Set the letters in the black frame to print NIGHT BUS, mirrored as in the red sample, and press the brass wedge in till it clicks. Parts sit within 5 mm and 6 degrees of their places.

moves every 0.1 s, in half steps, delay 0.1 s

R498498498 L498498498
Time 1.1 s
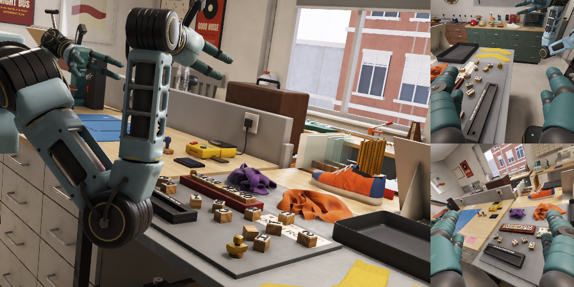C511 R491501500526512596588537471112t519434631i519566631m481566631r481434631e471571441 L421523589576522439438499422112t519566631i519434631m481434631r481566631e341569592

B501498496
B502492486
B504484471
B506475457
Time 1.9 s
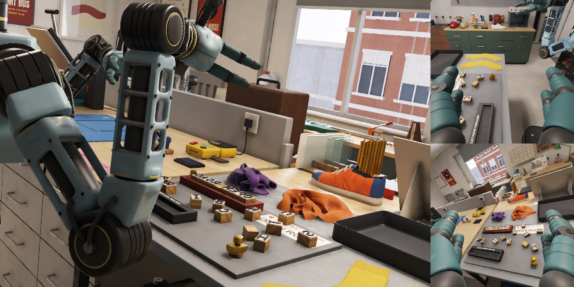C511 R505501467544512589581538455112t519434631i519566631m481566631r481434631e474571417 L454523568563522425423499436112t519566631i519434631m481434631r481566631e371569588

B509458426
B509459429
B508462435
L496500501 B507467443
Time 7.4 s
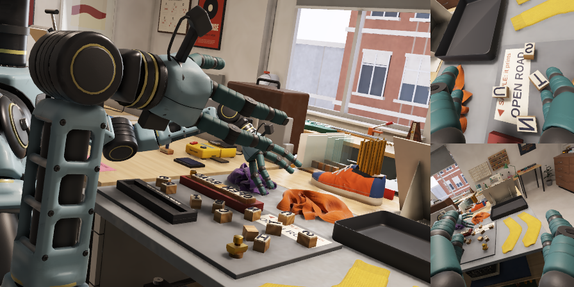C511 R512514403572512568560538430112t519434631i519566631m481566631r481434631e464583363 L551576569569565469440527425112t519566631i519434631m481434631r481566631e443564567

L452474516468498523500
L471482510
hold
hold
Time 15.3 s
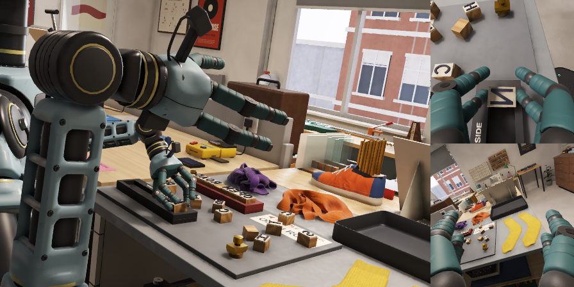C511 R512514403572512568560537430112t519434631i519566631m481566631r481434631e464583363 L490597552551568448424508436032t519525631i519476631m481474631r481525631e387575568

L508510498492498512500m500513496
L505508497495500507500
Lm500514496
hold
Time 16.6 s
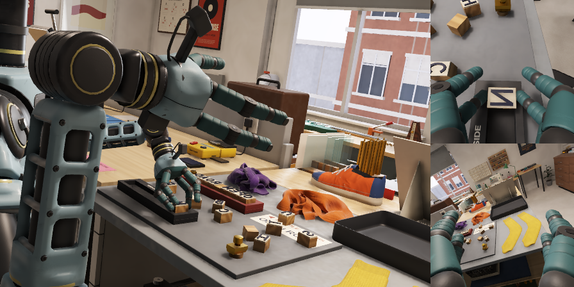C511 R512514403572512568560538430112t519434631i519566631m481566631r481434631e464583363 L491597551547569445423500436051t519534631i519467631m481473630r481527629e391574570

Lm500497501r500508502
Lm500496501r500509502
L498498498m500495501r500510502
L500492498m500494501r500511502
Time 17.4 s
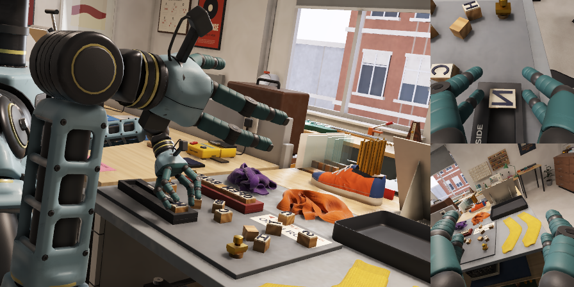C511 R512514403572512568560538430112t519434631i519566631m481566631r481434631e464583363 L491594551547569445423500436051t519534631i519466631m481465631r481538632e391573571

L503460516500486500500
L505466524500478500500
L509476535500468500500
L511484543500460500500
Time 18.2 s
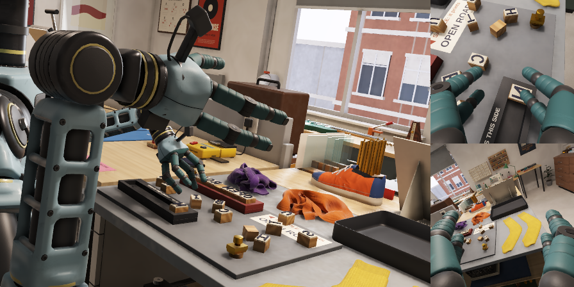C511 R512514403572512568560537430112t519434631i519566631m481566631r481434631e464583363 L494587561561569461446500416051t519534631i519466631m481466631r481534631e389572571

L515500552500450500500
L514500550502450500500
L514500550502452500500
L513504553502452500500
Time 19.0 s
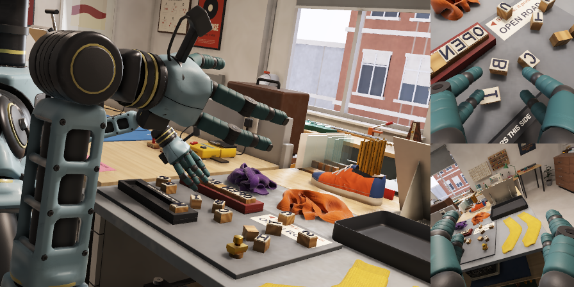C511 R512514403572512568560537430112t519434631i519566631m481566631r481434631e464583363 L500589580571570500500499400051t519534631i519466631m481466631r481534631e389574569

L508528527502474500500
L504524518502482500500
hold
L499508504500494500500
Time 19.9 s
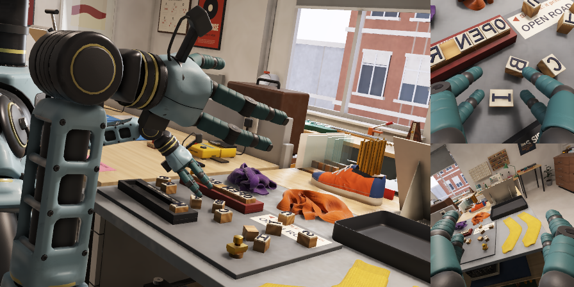C511 R512514403572512568560537430112t519434631i519566631m481566631r481434631e464583363 L501594585570570512517500401051t519534631i519466631m481466631r481534631e389575569

L496526501t500499500i500501500m500501500r500499500
L496534501t500493499i500511499m500511499r500489499
L496532499t500502501i500498501m500498501r500502501
L498522498t500502500
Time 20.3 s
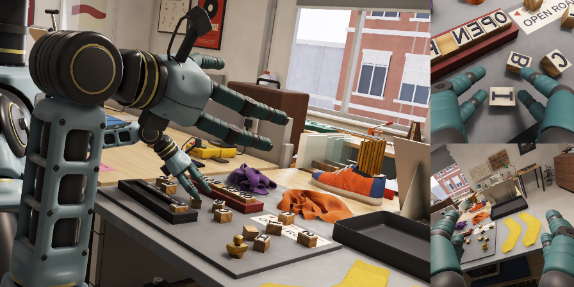C511 R512514403572512568560538430112t519434631i519566631m481566631r481434631e464583363 L501598585570571512517500401041t519529631i519472631m481472631r481529631e389576568

L498512498
Li500497500m500497500
Lr500501500
hold
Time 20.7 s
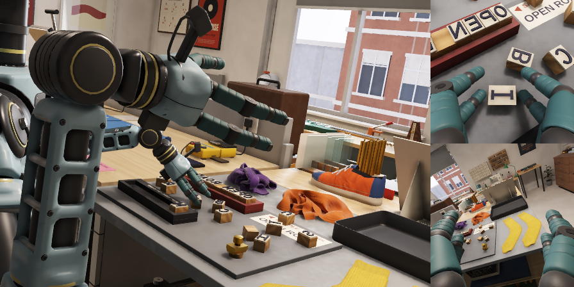C511 R512514403572512568560537430112t519434631i519566631m481566631r481434631e464583363 L501601585570571512517500401048t519532631i519468631m481468631r481532631e389577567

hold
Lt500495500i500505500m500505500r500494500
L498500498
Li500505500m500505500
L498498498t500495500i500505500m500505500r500496500
L498490500t500491498i500514496m500514496r500486496
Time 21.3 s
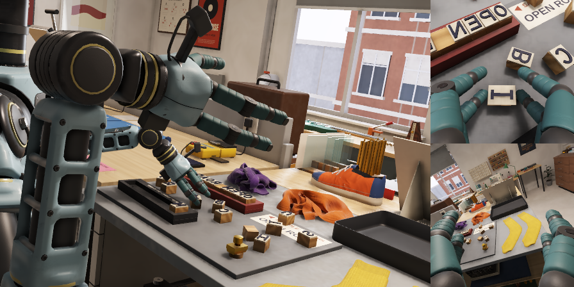C511 R512514403572512568560538430112t519434631i519566631m481566631r481434631e464583363 L501601585570571512517500401039t519528631i519473631m481472631r481527632e388577567

L498482500t500481494i500529489m500529489r500470488
L498470500t500477490i500536481m500538481r500461480
L498458498t500505502i500492502m500501500r500499500
L497448495502504500500
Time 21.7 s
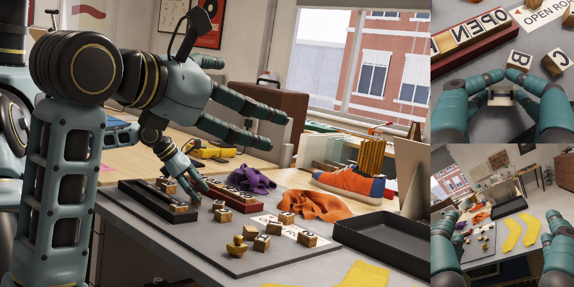C511 R512514403572512568560537430112t519434631i519566631m481566631r481434631e464583363 L501599585570571512517500401000t519511626i519495624m481475631r481525631e389576567

L496442493502508500500i500478509m500501501
L491446486502516500500m500503500
L488454480502522500500m500504500r500497500
L482468471504532499500
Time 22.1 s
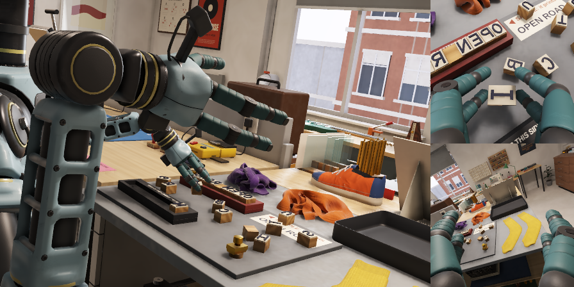C511 R512514403572512568560537430112t519434631i519566631m481566631r481434631e464583363 L500589584570571509512501401031t519524631i519477631m481473632r481527631e389574569

L476478464504540499500m500505500r500496500
L474488460506546499500
L473494458506550499500m500505499r500495499
L473498458506550499500
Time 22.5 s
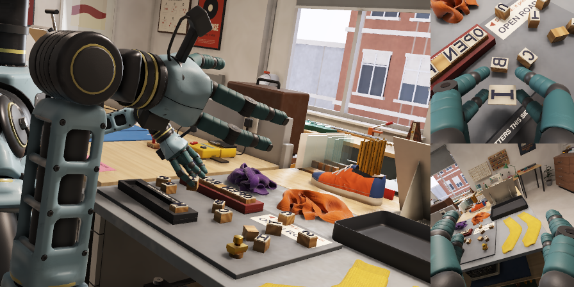C511 R512514403572512568560538430112t519434631i519566631m481566631r481434631e464583363 L497586578571570495490504401032t519524631i519476631m481474632r481527632e387573569

L473498457504550499500r500494498
L473498457504550499500m500505498e490494502
L471500457504550499500m500506498r500494498
L471498459505550497500r500494498
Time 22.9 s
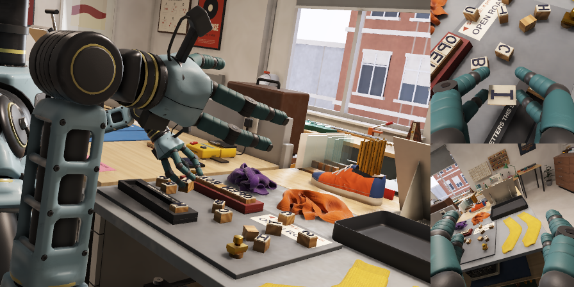C511 R512514403572512568560537430112t519434631i519566631m481566631r481434631e464583363 L493586572568570480466506406032t519524631i519476631m481474632r481526631e385573568

L471498459505550497500r500493498
L471500457504550497500m500507499
L471502459504550497500m500507498
L474504462504544497500r500492499
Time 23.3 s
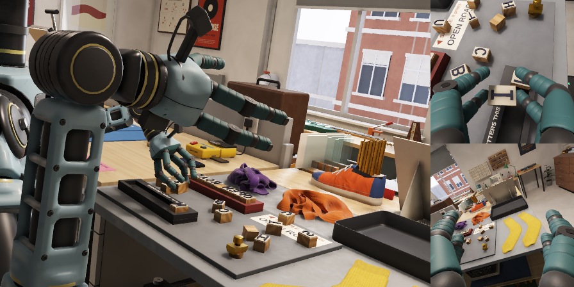C511 R512514403572512568560538430112t519434631i519566631m481566631r481434631e464583363 L488586564560570462439510421032t519524631i519476631m481474631r481526631e385573568

L480506469504536497500m500508498
L483508477502526498500
L489510484500518498500
L492510491500512500500m500509498r500491498
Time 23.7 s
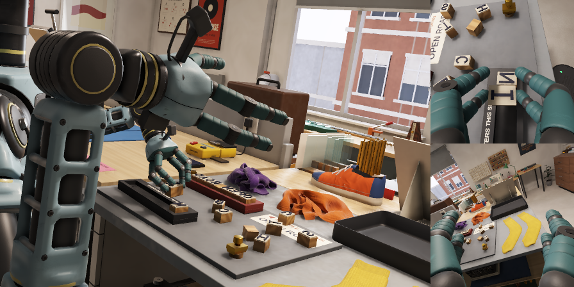C511 R512514403572512568560537430112t519434631i519566631m481566631r481434631e464583363 L485587559553570452425512435032t519524631i519476631m481474631r481526631e385573569

L495508495500506500500
L498504498
Lr500490498
Lm500510498
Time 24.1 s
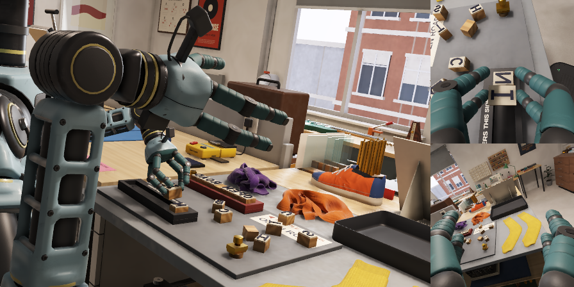C511 R512514403572512568560537430112t519434631i519566631m481566631r481434631e464583363 L484589558551570450423512438032t519524631i519476631m481474631r481526631e385573569

hold
Lr500490498
hold
L500504498m500511498r500489497
L501510496
L503518495
L503522495r500489497
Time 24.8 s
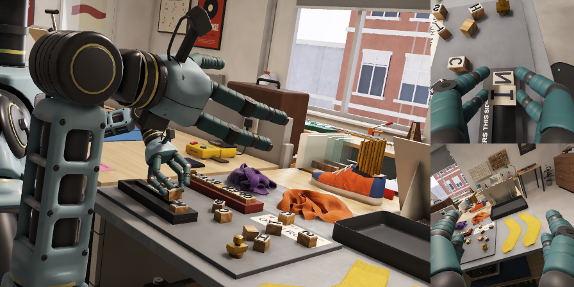C511 R512514403572512568560537430112t519434631i519566631m481566631r481434631e464583363 L485590558551570450423512438032t519524631i519476631m481474631r481526631e385573568

L502522498m500512497
L500520498r500488497
L498516498
L495512497m500513497
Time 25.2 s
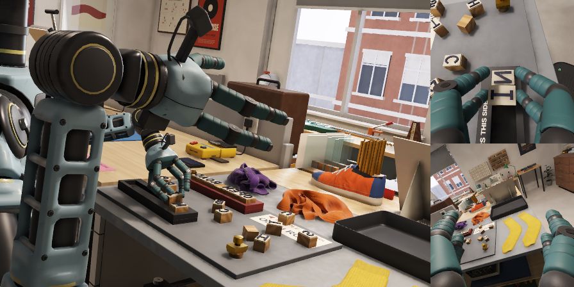C511 R512514403572512568560538430112t519434631i519566631m481566631r481434631e464583363 L485593558551570450423512438032t519524631i519476631m481474631r481525631e385574568

L495510497
L495510497
L500512498499500504500
L504516501492500510500m500514497r500487497
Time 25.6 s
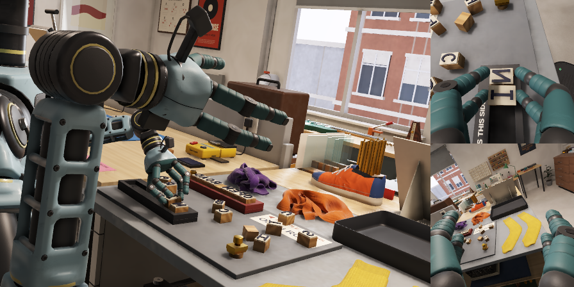C511 R512514403572512568560537430112t519434631i519566631m481566631r481434631e464583363 L485595557551570450423512438032t519524631i519476631m481474631r481526631e384575567

L508514500489500515500m500514496
L510512500487500515500
L508508498490500512500
Lm500514496
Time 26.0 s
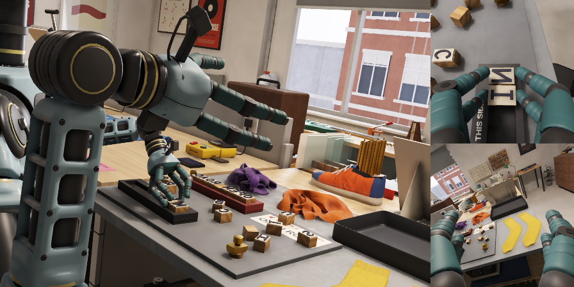C511 R512514403572512568560537430112t519434631i519566631m481566631r481434631e464583363 L486597557546570446422503437032t519524631i519476631m481474632r481525631e387573569

L504506497
Lm500515496
Lr500486496
Lm500515496
Lt500506500i500494500m500509497r500492497
Lt500510500i500490500m500504498r500497498
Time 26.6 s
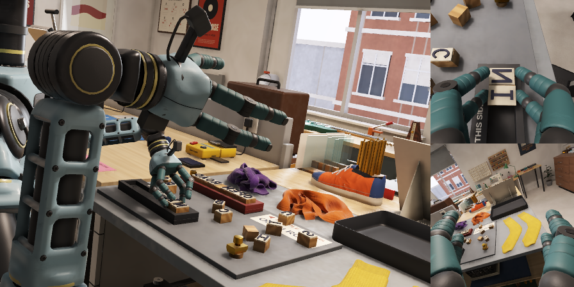C511 R511514403572512568560538430112t519434631i519566631m481566631r481434631e464583363 L487597557545570445422500437032t519524631i519476631m481474631r481525631e389572570

Lm500503498r500499498
Lm500501498r500500499
Lm500500499r500501500
Lm500498500r500502501
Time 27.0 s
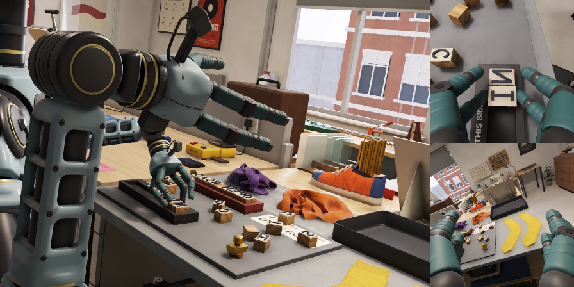C511 R512514403572512568560538430112t519434631i519566631m481566631r481434631e464583363 L487597557545570445422500437050t519533631i519467631m481474630r481527630e389573570

L498502498m500497500r500503501
L498496498m500496501r500505501
L498490498m500495501r500506501
L498478498m500495501r500507501
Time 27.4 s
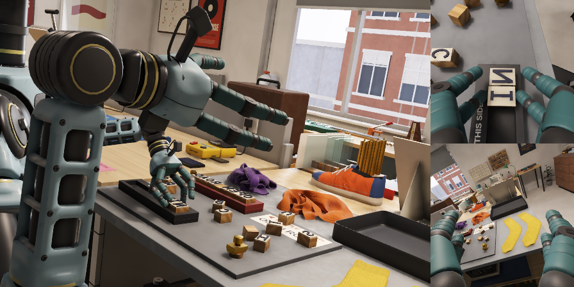C511 R512514403572512568560538430112t519434631i519566631m481566631r481434631e464583363 L487597557545570445422500437051t519534631i519466631m481471630r481527630e389573570

L498466500m500496501r500505501
L497458505500494500500
L494456511500488500500r500501500
L493458528500474500500
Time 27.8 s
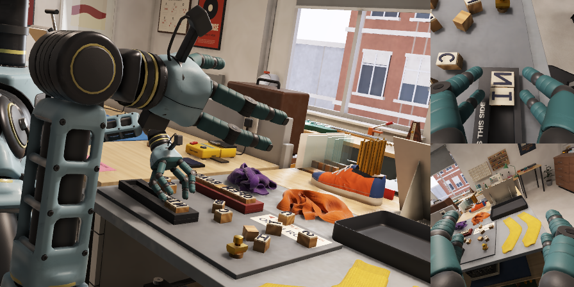C511 R512514403572512568560537430112t519434631i519566631m481566631r481434631e464583363 L487593557545570445423500437051t519534631i519466631m481467631r481534631e389572571

L490466543500458500500
L486474562500440498500
L481484577500424498500e450520463
L479492588500414498500
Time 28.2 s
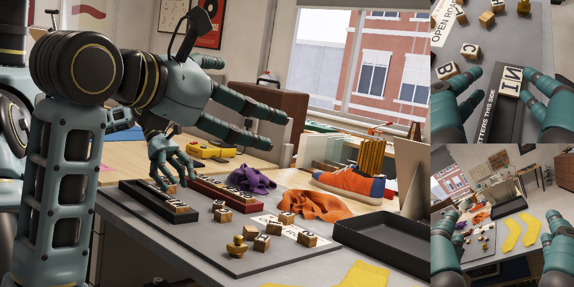C511 R512514403572512568560538430112t519434631i519566631m481566631r481434631e464583363 L486587565557570458441500419052t519534631i519466631m481466631r481534631e386573569

L478496592500410500500
L478498594500408500500
L479498596500408498500
L479498596502406498500
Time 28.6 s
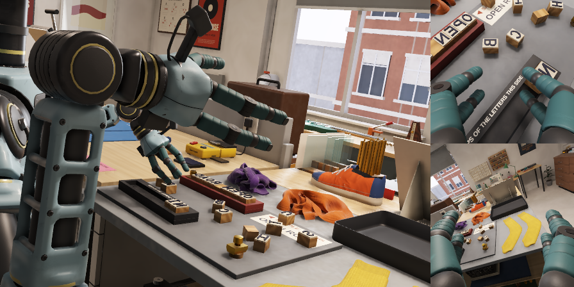C511 R512514403572512568560538430112t519434631i519566631m481566631r481434631e464583363 L483587581570570490486499401052t519534631i519466631m481466631r481534631e378576563

L479498596502406498500
L476498595502406500500
L478498594502408500500
L478500594502408500500
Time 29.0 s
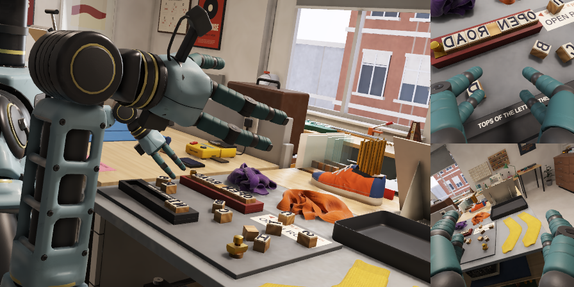C511 R512514403572512568560537430112t519434631i519566631m481566631r481434631e464583363 L479587597566570526537500407052t519534631i519466631m481466631r481534631e377579559

L478502594502406498500e539502521
L476508595504406497500e546498527
L478514592504408499500e555494532
L480522584504418499500e555494530
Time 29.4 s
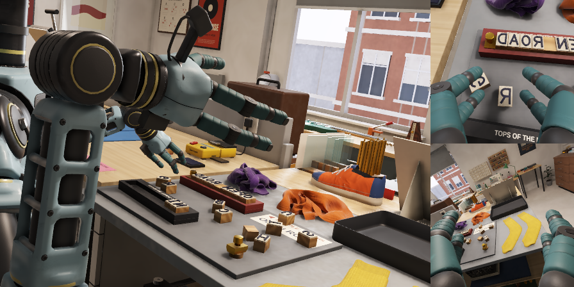C511 R512514403572512568560537430112t519434631i519566631m481566631r481434631e464583363 L475588613546570555578499437052t519534631i519466631m481466631r481534631e382579562

L481526569502430502500
L486526550502448502500
L488524533502464502500
L493516518
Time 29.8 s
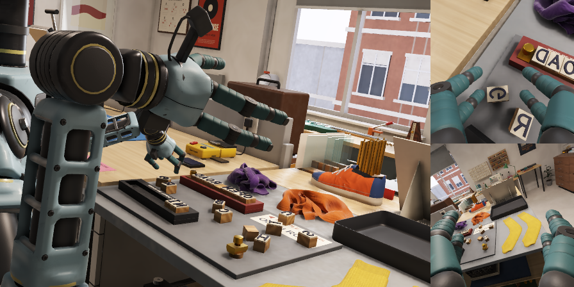C511 R512514403572512568560537430112t519434631i519566631m481566631r481434631e464583363 L473591624524569568594500467052t519534631i519466631m481466631r481534631e390579566

hold
hold
hold
hold
L496506499500500498500t500497500i500504500m500504500r500496500
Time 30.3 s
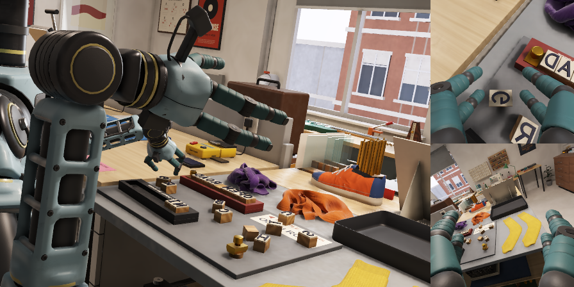C511 R512514403572512568560537430112t519434631i519566631m481566631r481434631e464583363 L472593626518569570597501475052t519534631i519466631m481466631r481534631e392579566

L493514497500498498500t500491499i500514498m500513498r500487498
L493528497t500496499i500507499m500507499r500494499
L495536497t500501500i500498500m500499500r500501500
L496534499m500494501r500506501
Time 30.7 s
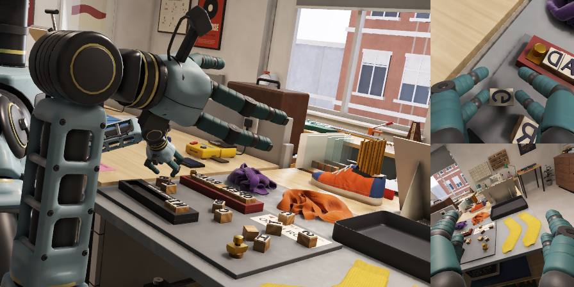C511 R512514403572512568560537430112t519434631i519566631m481566631r481434631e464583363 L471596626518569570597500476038t519528630i519475630m481474630r481526630e392580565

L498524498e493502497
hold
Li500499500
hold
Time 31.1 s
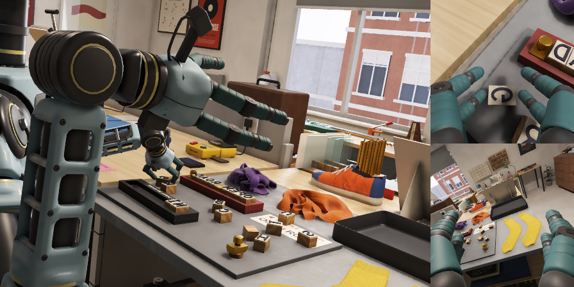C511 R512514403572512568560538430112t519434631i519566631m481566631r481434631e464583363 L471600626518569570597500476048t519532631i519468631m481469631r481532631e391581564

hold
L498500498t500495500i500505500m500505500r500495500
hold
Li500505500m500505500
L498496500t500496500i500505500m500505500r500495500
L498492500t500491498i500514497m500514497r500487497
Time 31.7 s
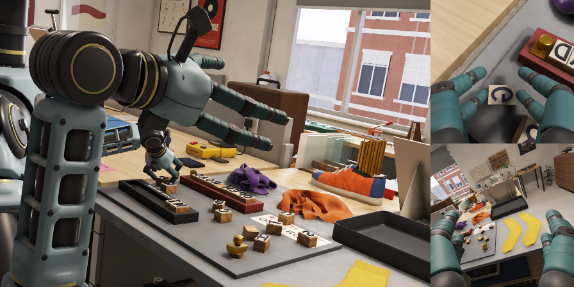C511 R512514403572512568560537430112t519434631i519566631m481566631r481434631e464583363 L471600626518569570597500476040t519528631i519472631m481472631r481528631e391581564

L498484500t500481494i500529489m500530489r500471489
L498470498t500475489i500537480m500540479r500460480
L500456498t500505502i500492502m500501500r500498500
L499446496500506500500
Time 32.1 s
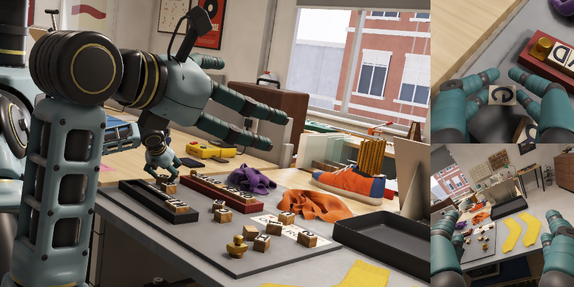C511 R512514403572512568560537430112t519434631i519566631m481566631r481434631e464583363 L471598626518569570597500476000t519511626i519495624m481476631r481525631e391580565

L501442494500514500500r500498501
L500446490500528502500e483484506
L501454484502542502500e469488498
L503468475503560504500m500503499r500496499e454494487
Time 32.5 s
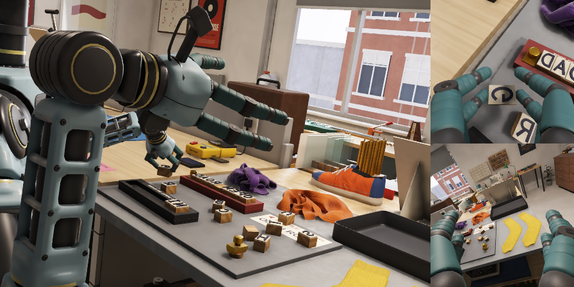C511 R512514403572512568560538430112t519434631i519566631m481566631r481434631e464583363 L471591625521569569596500472029t519523631i519478630m481473632r481527632e391579566

L505478464503576504500m500504499r500495499e447500478
L507488454503586504500e443500473
L507492445505590503500r500495499e445498472
L506496438504592501500m500505499e452496477
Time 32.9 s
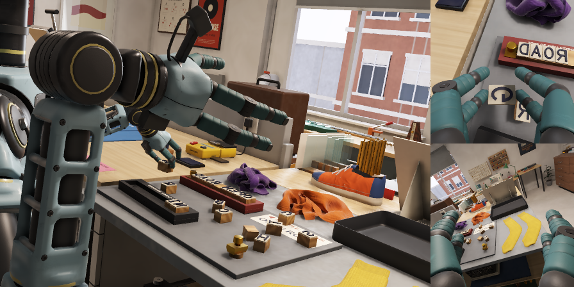C511 R512514403572512568560537430112t519434631i519566631m481566631r481434631e464583363 L473586620544569557577502436032t519524631i519476631m481473631r481526632e383578564

L507496431504592501500r500494499e462492483
R498500498 L509498425504592501500m500506499e471492489
L510498418504592499500r500494498e481490496
L511498412504592499500m500507499r500494498
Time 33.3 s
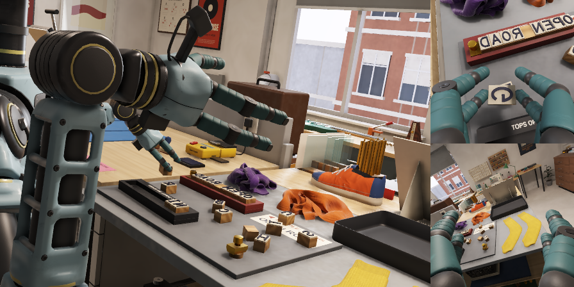C511 R512514403572512568560538430112t519434631i519566631m481566631r481434631e464583363 L475586609566569530537505407032t519524631i519476631m481473631r481526632e376577560

L511498404504594499500
L512498398504594499500r500493498
L512500389504594497500m500508498
L511500383504594497500
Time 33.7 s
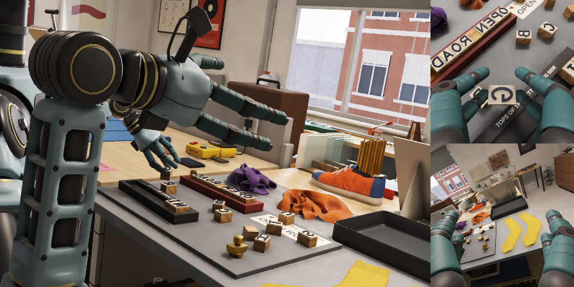C511 R512514403572512568560537430112t519434631i519566631m481566631r481434631e464583363 L477586594572569496486508401033t519524631i519476631m481474632r481526631e375576561

L512502379504592497500
L510504388502584498500m500508498r500492498
L509506402502570498500m500509498
L506508427500552500500
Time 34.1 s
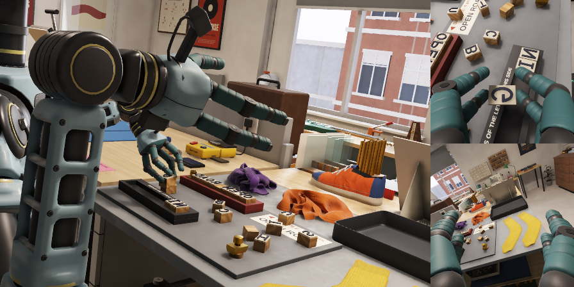C511 R512514403572512568560537430112t519434631i519566631m481566631r481434631e464583363 L479586574563569463441511420033t519524631i519476631m481474631r481526631e379574565

L502510449500536500500r500491498
L500510471
L499508486m500510498
L499504494r500490498
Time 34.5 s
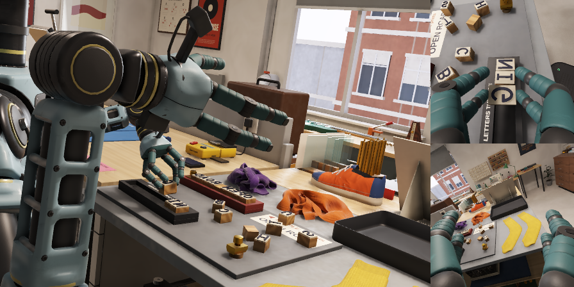C511 R512514403572512568560538430112t519434631i519566631m481566631r481434631e464583363 L480587564553568450424512437033t519524631i519476631m481474631r481526631e382572568

hold
hold
hold
L500506498m500511497r500489498
L503514495e498496500
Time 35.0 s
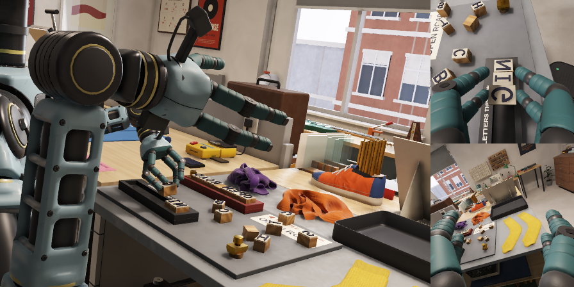C511 R512514403572512568560537430112t519434631i519566631m481566631r481434631e464583363 L480588564552568449423512437033t519524631i519476631m481474631r481526631e383573568

L503520495
L501524496
L499522496m500511497r500488498
L498520498m500512497
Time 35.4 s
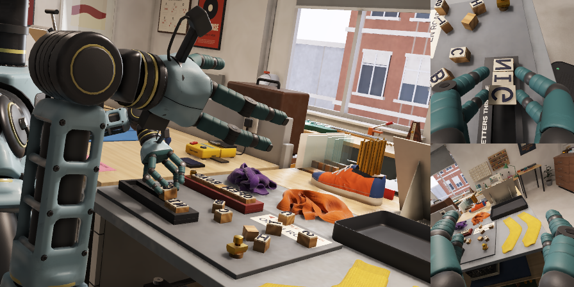C511 R512514403572512568560537430112t519434631i519566631m481566631r481434631e464583363 L481590563552568449423512437033t519524631i519476631m481474631r481526631e382572568

L497514496r500488497
L495510497
L495510497r500487497
L498510498r500487496
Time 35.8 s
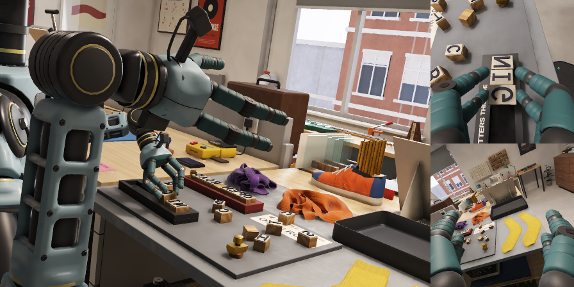C511 R512514403572512568560537430112t519434631i519566631m481566631r481434631e464583363 L481594563552568449423512437033t519524631i519476631m481474631r481526632e382573567

L502514500495502507500m500513497
L506516501490500512500
L508514500489500515500
L510510498489500515500m500514496
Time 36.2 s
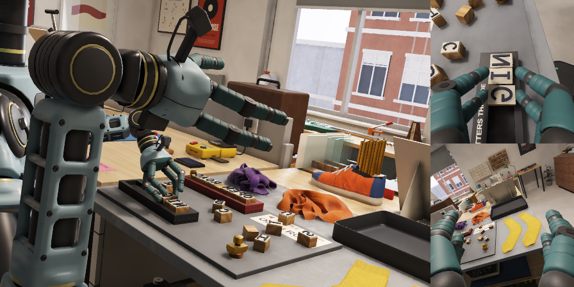C511 R512514403572512568560537430112t519434631i519566631m481566631r481434631e464583363 L481596563550569447422508438033t519524631i519476631m481474631r481525631e383573568

Lr500487496
hold
Lm500515496
L500500498
